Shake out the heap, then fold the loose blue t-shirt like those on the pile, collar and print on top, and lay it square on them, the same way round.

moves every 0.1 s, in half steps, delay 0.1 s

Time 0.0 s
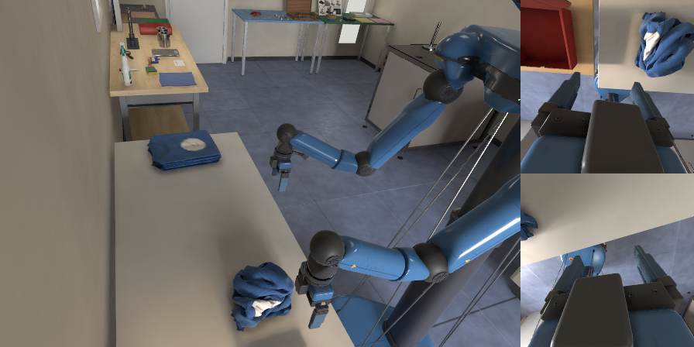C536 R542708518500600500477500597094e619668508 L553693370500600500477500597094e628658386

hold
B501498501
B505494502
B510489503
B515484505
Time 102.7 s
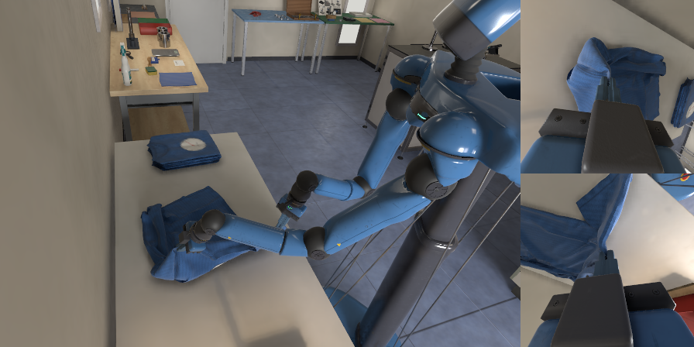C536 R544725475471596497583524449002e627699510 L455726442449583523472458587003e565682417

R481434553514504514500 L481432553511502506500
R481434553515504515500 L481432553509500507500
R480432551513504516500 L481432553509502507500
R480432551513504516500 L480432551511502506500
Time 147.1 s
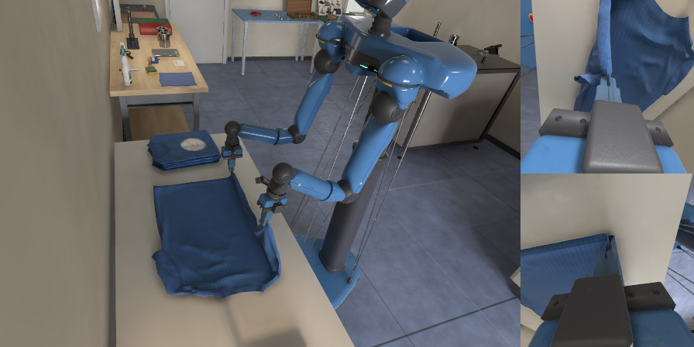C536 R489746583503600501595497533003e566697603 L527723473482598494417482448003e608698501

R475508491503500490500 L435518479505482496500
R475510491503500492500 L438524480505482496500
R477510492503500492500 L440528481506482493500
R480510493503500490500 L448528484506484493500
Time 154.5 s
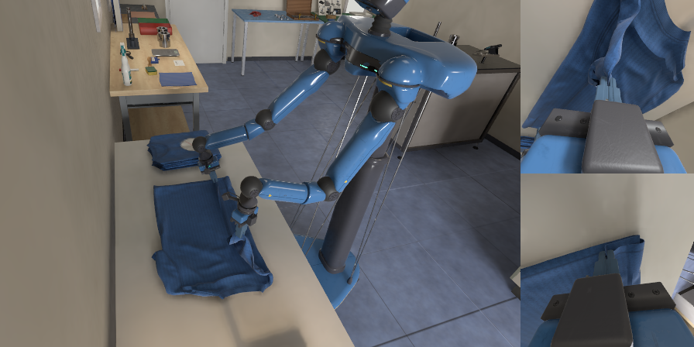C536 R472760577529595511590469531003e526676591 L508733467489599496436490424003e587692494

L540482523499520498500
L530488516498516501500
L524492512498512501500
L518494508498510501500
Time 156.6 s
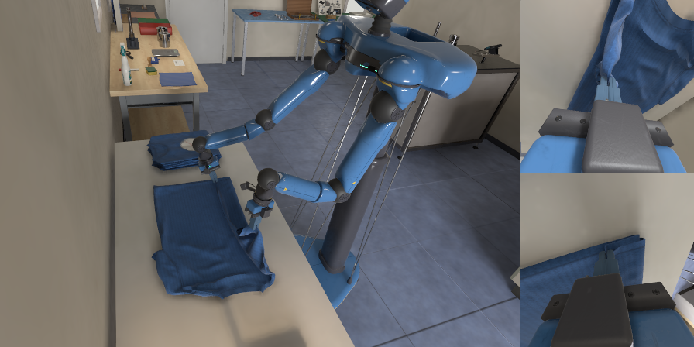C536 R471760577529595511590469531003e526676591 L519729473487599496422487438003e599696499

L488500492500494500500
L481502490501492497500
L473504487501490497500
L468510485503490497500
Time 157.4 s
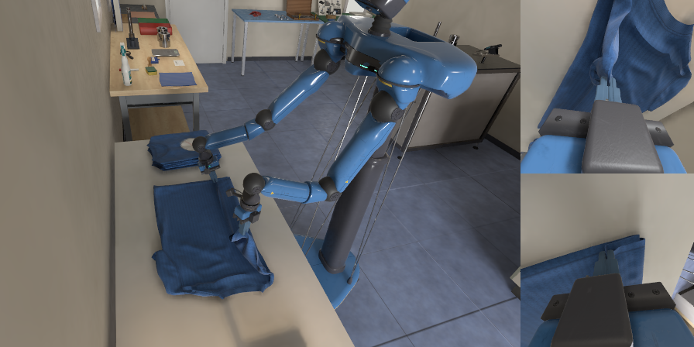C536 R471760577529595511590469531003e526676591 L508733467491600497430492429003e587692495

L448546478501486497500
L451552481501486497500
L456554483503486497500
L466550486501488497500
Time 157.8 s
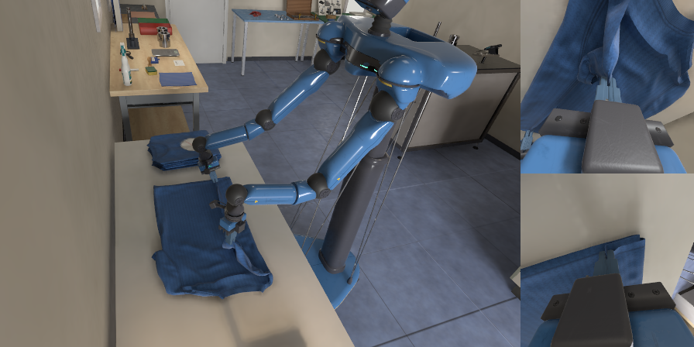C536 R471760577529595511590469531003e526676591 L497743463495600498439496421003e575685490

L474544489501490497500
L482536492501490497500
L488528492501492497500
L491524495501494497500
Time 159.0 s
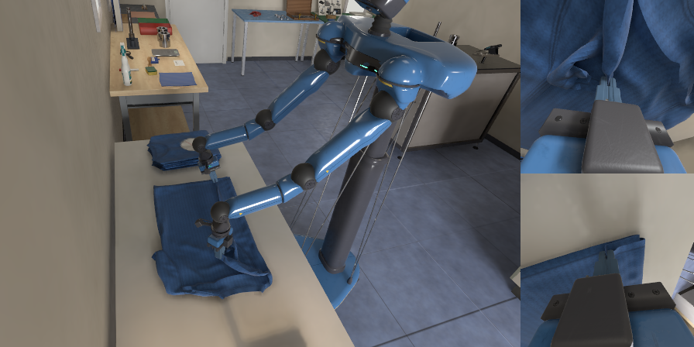C536 R471760577529595511590469531003e526676591 L489758459500600500449500414003e560672484

hold
R500498500 L501498502
R497496499498500501500 L500496500
R492492497 L497492497
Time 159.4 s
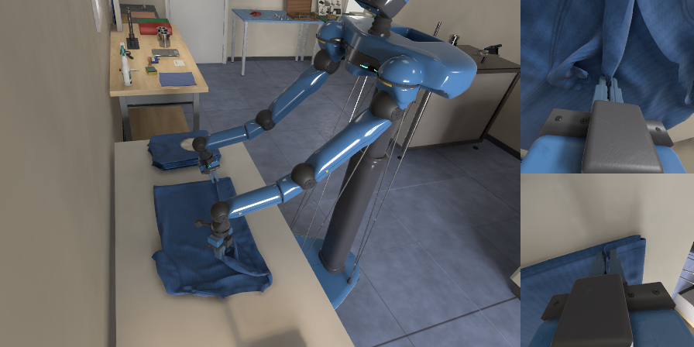C536 R471760577529595511590469531020e526676591 L489758459501600499449500414014e560672485

R487490495498500505500 L495486493501502502500
R482486492499500507500 L493482492
R480482493499500507500 L492478490500504504500
R475476493496500510500 L489470489498506505500
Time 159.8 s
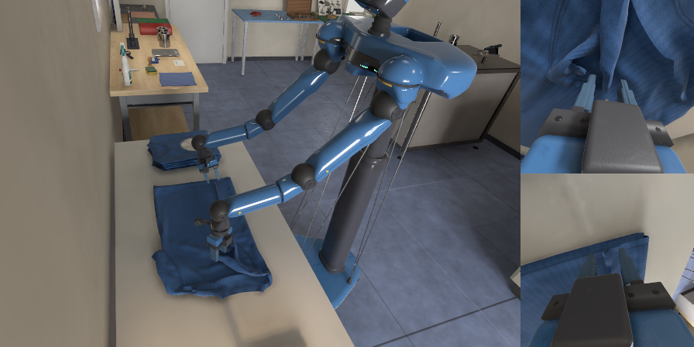C536 R469758576526596509591472532043e526676591 L488755458500600500448500414042e560672484

R473472492495500513500 L487464490498508505500
R472468490496500512500 L483458490497508508500
R472466490495500513500 L484458493497510508500
R470466491495500515500 L487460495496512506500
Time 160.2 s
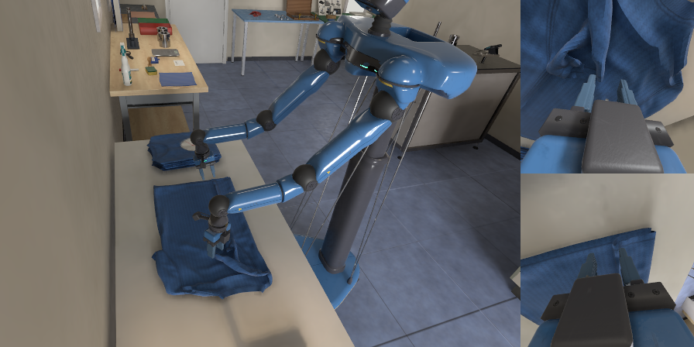C536 R463752574518598506593481532043e527677591 L485748455495600498444495417042e562674484

R470464491495500515500 L485460495496514506500
R471462488495500513500 L485460495496514506500
R472460490495500513500 L486460497496516506500
R470458491495500515500 L488460496496518506500
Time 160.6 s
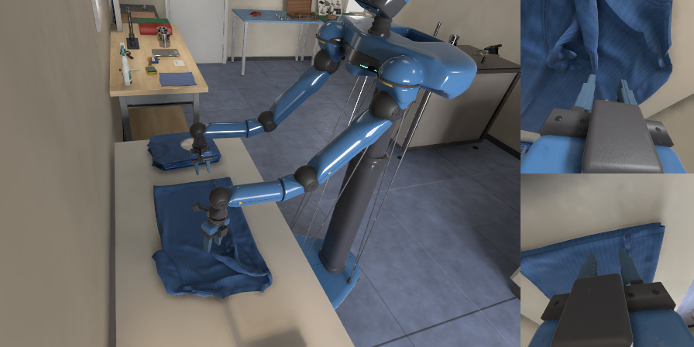C536 R456744572507600502594493533043e529678592 L481739454489599496436490424042e563675485

R470458491495500513500 L488458496496518506500
R470456491495500513500 L488458496496518506500
R468454491496500512500 L488458496495520504500
R468452489496500512500 L488456496494520502500
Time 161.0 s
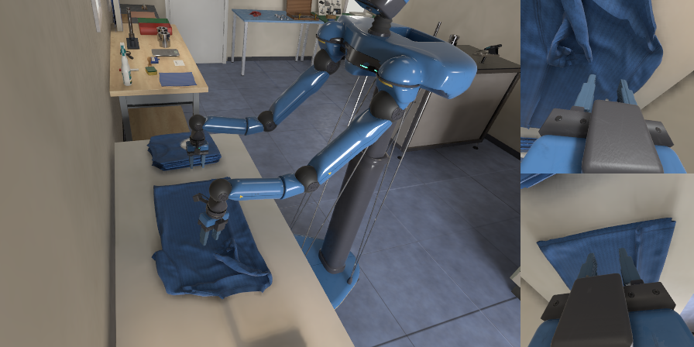C536 R449734569496600498594504533043e528678592 L479730454484599494427484434042e563675485

R468448489495500513500 L486456497494520502500
R468448489495500513500 L488458496495522504500
R468446489496500512500 L490456497493524503500
R468444489496500512500 L490456497493524503500
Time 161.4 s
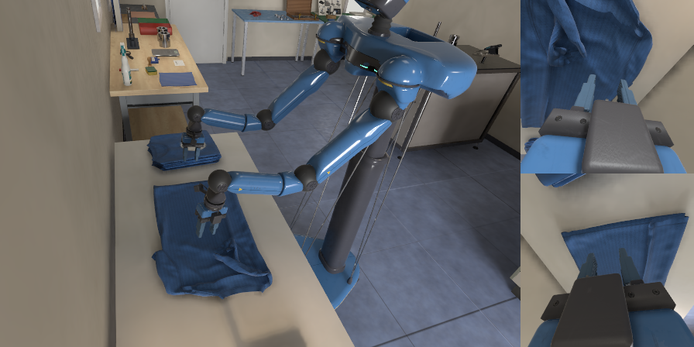C536 R442723567487599495593514533043e526676591 L476720453480598493417480447042e562674484

R468440489496500512500 L488454498494524502500
R471444492497500510500 L490456497494522500500
R481466495498500505500 L495472498
R493490499 L500492500500504500500
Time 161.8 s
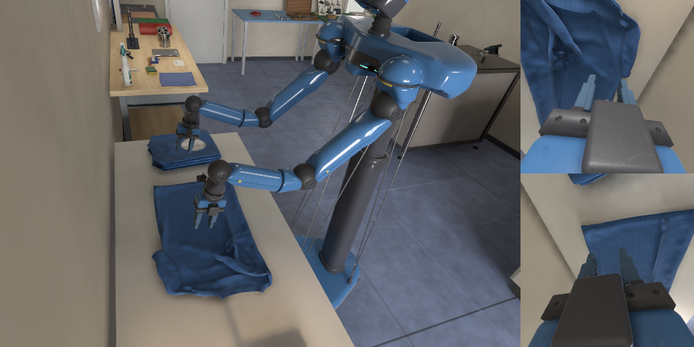C536 R435710565478597493592523532043e522672590 L473710452478597492410476464042e560672484

hold
hold
hold
B503500500
B508500500
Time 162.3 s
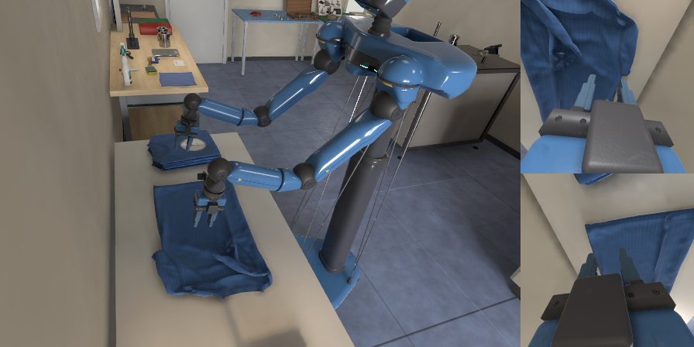C536 R434709565478597492592524532043e522671590 L473709452477597492409476466042e559672484

B514500500
B518500500
B522500500
B525501499
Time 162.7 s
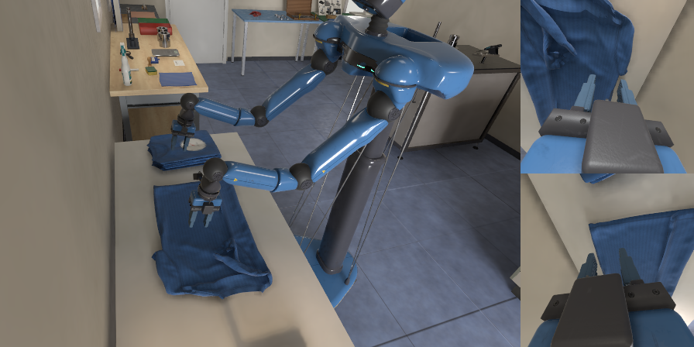C536 R429709563477597492592524532043e517671588 L469709451477597492409476466042e554672482

B527501499
B527500500
B526500500
B524500500
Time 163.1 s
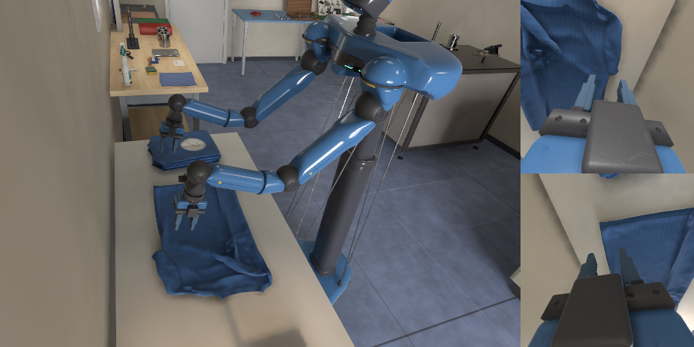C536 R418709559478597492592524532043e506671585 L457709446477597492409476466042e543672478

B521500499
B517500500
B511501500
B506501500
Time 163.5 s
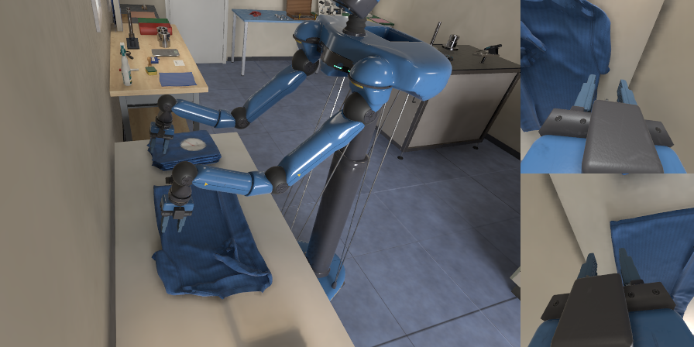C536 R408710556478597492592524532043e497671581 L448709443478597492409476466042e534672475

hold
hold
hold
hold
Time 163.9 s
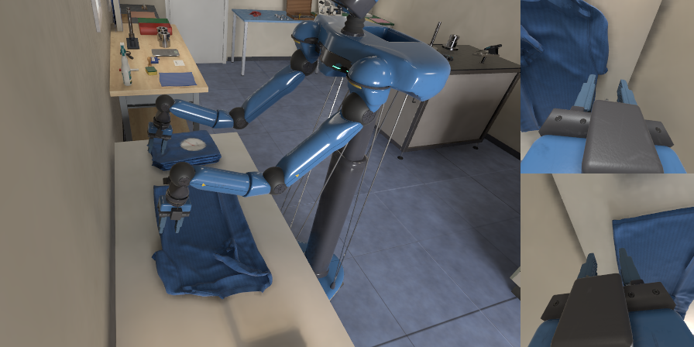C536 R408709555478597492592524532043e496671581 L447709443477597492409476466042e533671474

hold
hold
hold
hold
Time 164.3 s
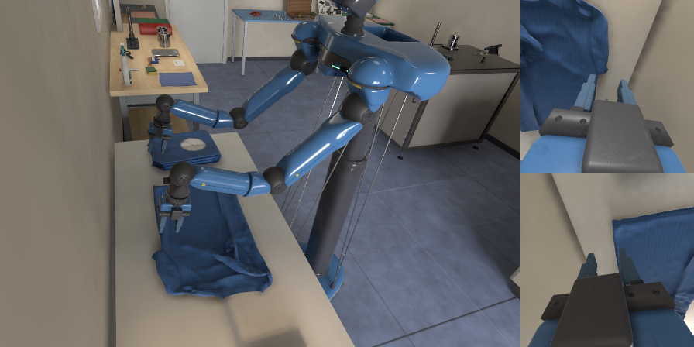C536 R407709556478597492592524532043e496671581 L447709443478597492409476466042e533672474

hold
hold
R500502500 L500502500
R500512500e500512500 L500512500e500512500
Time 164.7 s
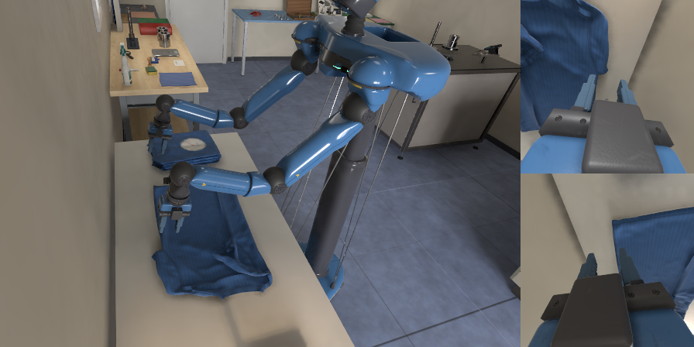C536 R408709556477597492592524532043e496671581 L447709443477597492409476466042e533672474

R500524500e500526500 L500524500e500526500
R500536500e500538500 L500536500e500538500
R500544500e500542500 L500544500e500542500
R500552500e503544501 L500552500e503544501
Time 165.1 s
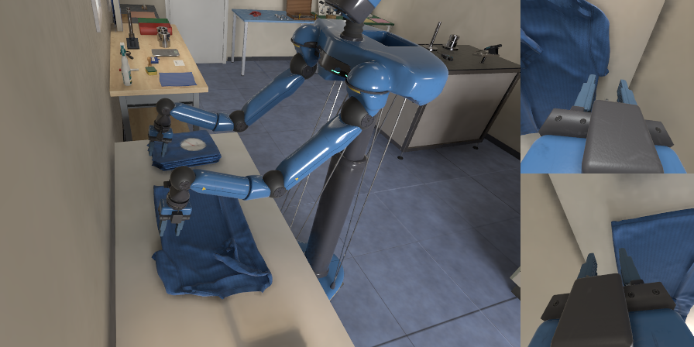C536 R408715556477597492592524532043e496676581 L447714443477597492409476466042e533677474

R500548500e503542501 L500548500e503542501
R502542499e500542500 L503542501e500542500
R502538499e500542500 L503538501e500542500
R501540502e500542500 L500540500e500542500
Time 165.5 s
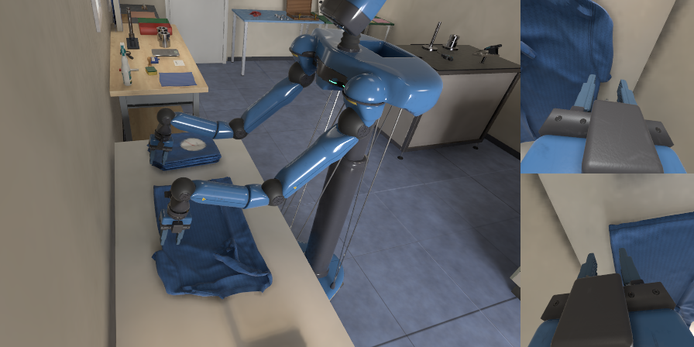C536 R407725555478597492592524532043e496686581 L447725443477597492409476466042e533686474

R501540502e500540500 L500540500e500540500
R500538500e500540500 L500538500e500540500
R500540500e500540500 L500540500e500542500
R500538500e500540500 L500538500e500540500
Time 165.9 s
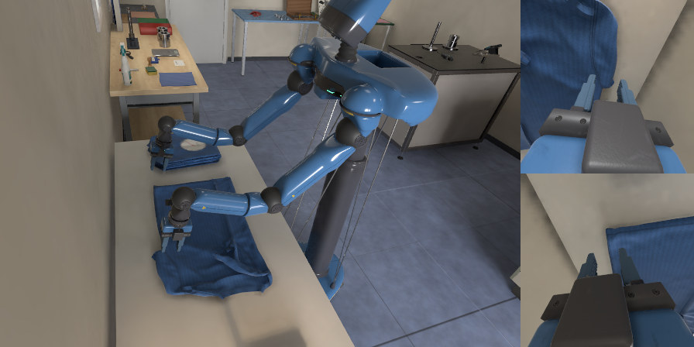C536 R408734556478597492592524532043e496695581 L447734443477597492409476466042e533695474

R500540500e500540500 L500540500e500540500
R500538500e500540500 L500538500e500540500
R502536499e500540500 L503536501e500540500
R500530500e500538500 L503530501e500538500
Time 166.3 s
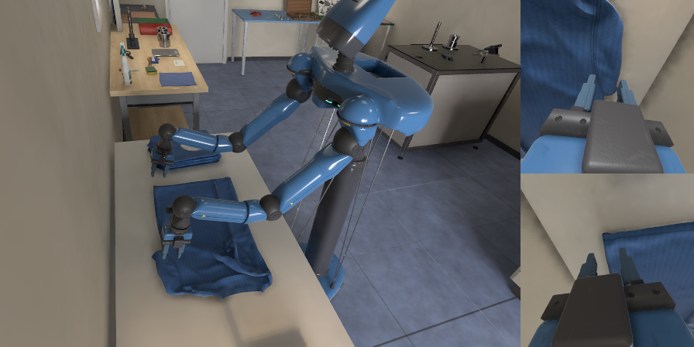C536 R407743556478597492592524532043e496704581 L447743443477597492409476466042e533704474

R500520500e497530499 L500520500e497530499
hold
hold
hold
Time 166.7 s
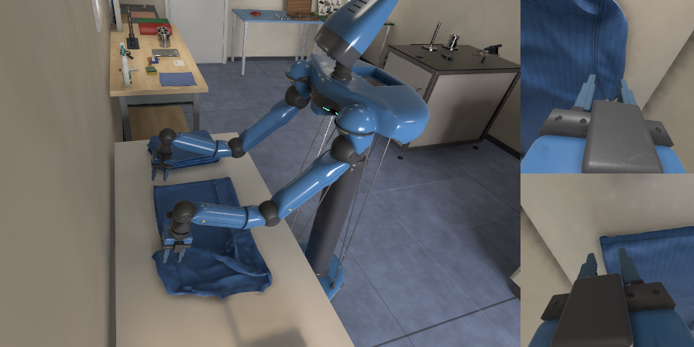C536 R407748555478597492592524532043e495710581 L447748443478597492409476466042e533710474

hold
hold
R497504499501500497500 L497502493
R495506498 L493502483499502498500
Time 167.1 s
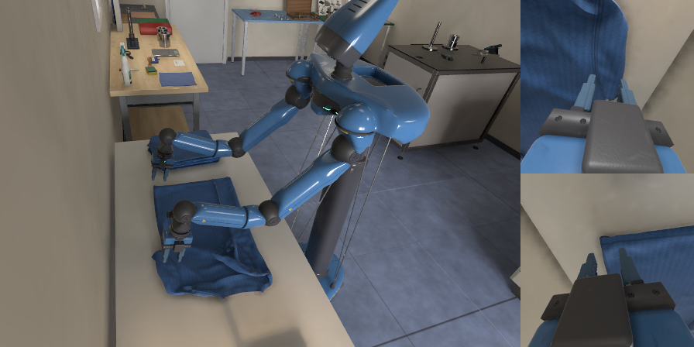C536 R407748555477597492592524532043e495710581 L447748443477597492409476466042e533710474

R490506496500500496500 L491502473501502497500
R489510494501500493500 L489504468501502497500
R486514493503500492500 L485510463500504496500
R487520495504500490500 L485516463500506496500
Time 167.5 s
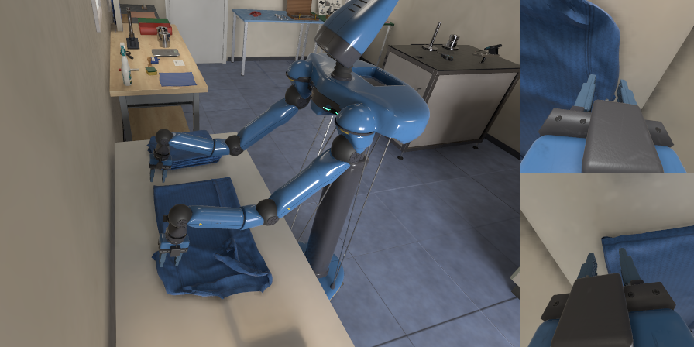C536 R405750555481598493593520532043e492706580 L445748437479597493408478467042e530706471

R490522496504500490500 L489518468500506496500
R495522498503500490500 L492520475500504496500
R499524498502500495500 L495522487499504498500
R500526500 L498526496499504498500
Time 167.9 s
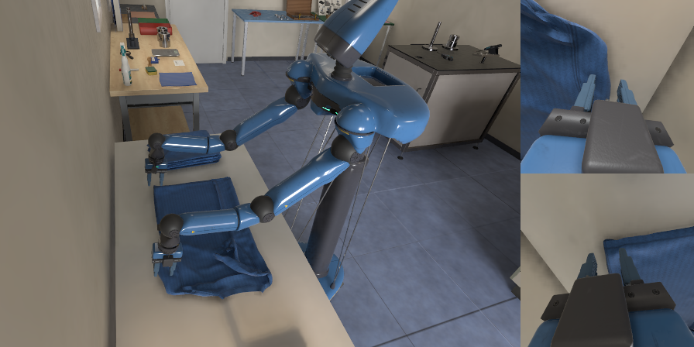C536 R403755553489599496594511533043e486698578 L442753430483598494406482471042e525698466

R501526502 L502528499
R501522502 L500526500
R500518500 L500522500
R502512499 L500516500
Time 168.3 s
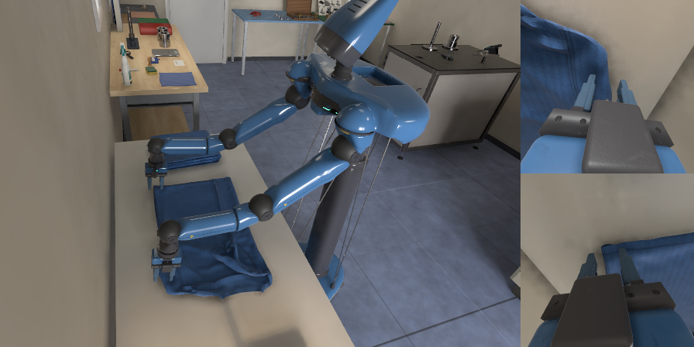C536 R403760554490599497594511533043e486698577 L442759430484598494405483473042e524696465

R500506500
hold
L500506500
hold
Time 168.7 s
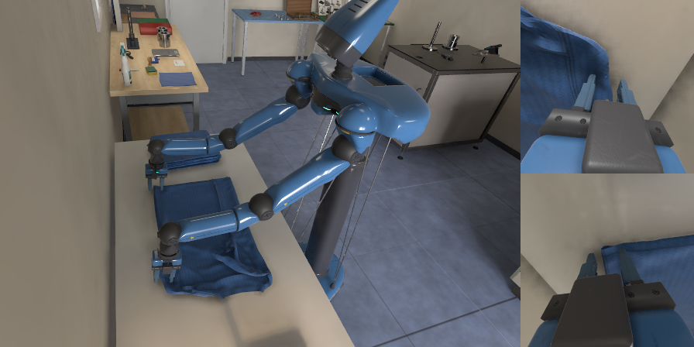C536 R403761554490599497594511533043e486697577 L442760430483598494405482473042e524695465

R502504499499500498460 L501506502500500500460
R504504500499500498460 L505506502500500500460
R508506503500500500460 L510508503500500500460
R510506504 L512508504
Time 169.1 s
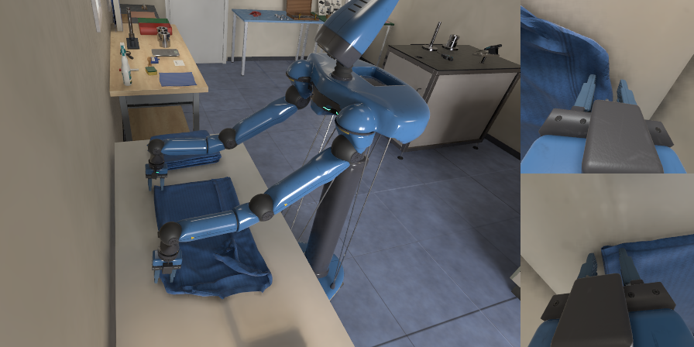C536 R404761554490599496594510533042e486697577 L442760430483598494405482473038e524696466

R513508505500500500460 L512508504500500500469
R510506503 L508508503
R505506502 L505506502
R503506501 L505506502
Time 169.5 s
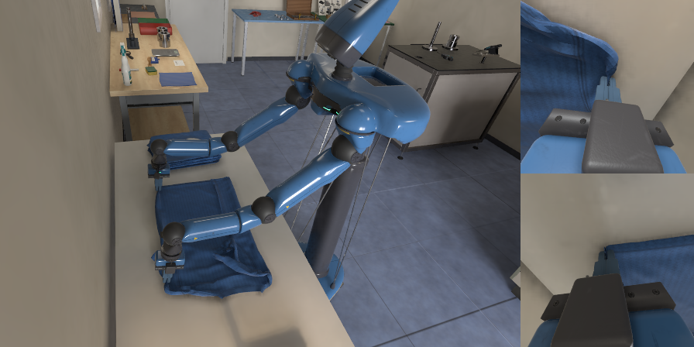C536 R406762555490599496594511533003e488701578 L444761431483598494405482473003e527700466

hold
hold
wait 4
R503502501 L503502501
R503498501 L503498501502498499500
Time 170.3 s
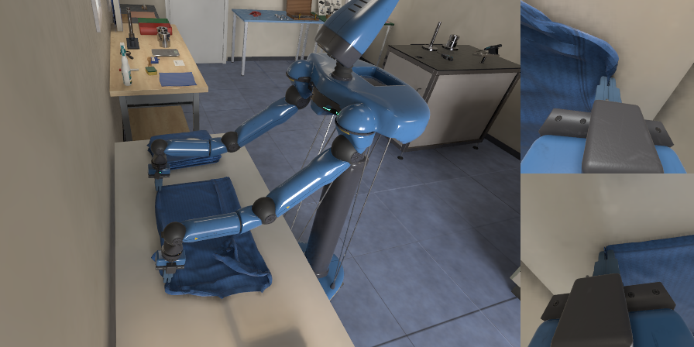C536 R406762555490599496594511533003e489702578 L444761431483598494405482473003e527701467

R503494501 L503492501
R503488501 L503486501
R503480501 L504478500500498500500
R505478502499500503500 L507474501
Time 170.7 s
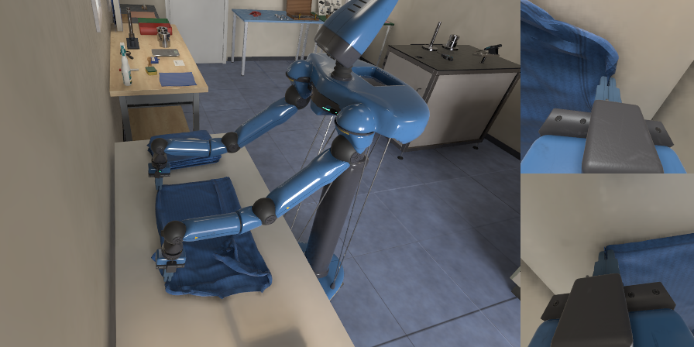C536 R406760555490599496594510533003e489702579 L445759431483598494406483472003e528701467

R508476503 L512472502
R510474504499500503500 L513470501500498500500
R510474504500500504500 L514468503499498503500
R512476504500500504500 L515470505
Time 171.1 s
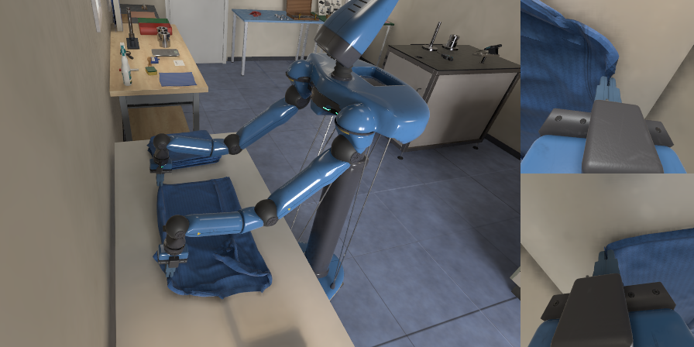C536 R408755555488599496594513532003e491705579 L447752431483598494406482471003e529704467

R517474504498500505500 L519470505501498502500
R520474507498500505500 L522466506500498504500
R523476508498500505500 L526470511500498504500
R523478510497500508500 L529472512500498504500
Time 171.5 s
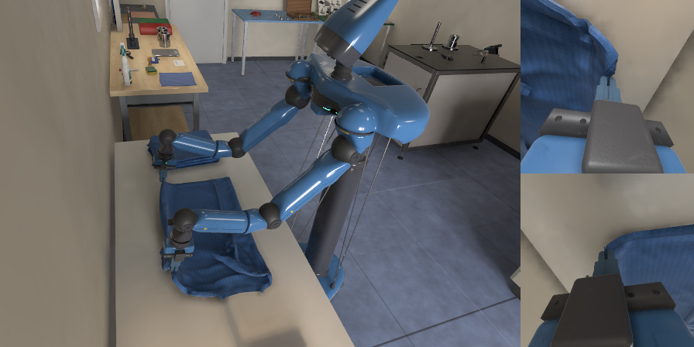C536 R412749557484598494593517532003e496710581 L452745433480598493407479470003e533708468

R525482509497500508500 L531478511498498505500
R525484509497500508500 L532482511498498505500
R528486510497500510500 L535484512498498505500
R531490511497500510500 L536486513499498507500
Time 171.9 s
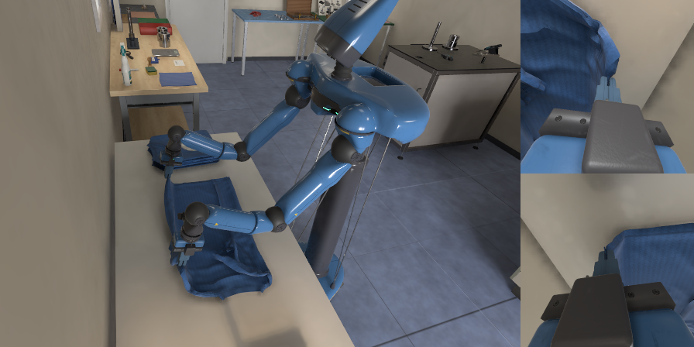C536 R417745559477597492592524532003e502716583 L459741435476597492409474469003e539714471

R531492511497500510500 L538488515497500508500
R531492511496500510500 L538490515497500510500
R531494511496500510500 L538496515497498510500
R531500511497500510500 L538500513497498508500
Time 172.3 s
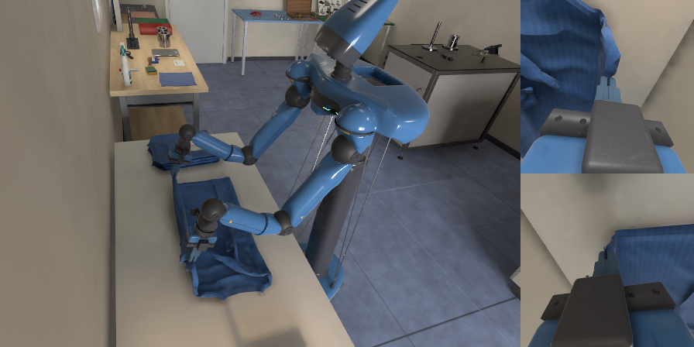C536 R424743561469595489589532531003e510723585 L467738438469595490411467469003e547721474

R531506511497500508500 L538506513497500508500
R531510511497500508500 L538510513497500508500
R530512509497500508500 L538514513497500508500
R528514510497500508500 L535516512497500510500
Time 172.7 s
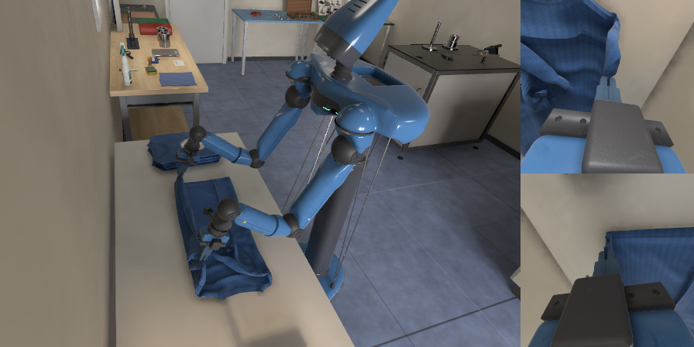C536 R431745563463592487587539530003e519729588 L475740441463592487413461469003e557728478

R525516509497500508500 L531518511499500509500
R523518508497500508500 L528520510499500507500
R520520507499500507500 L525522509498500505500
R518522508499500507500 L523524508498500505500
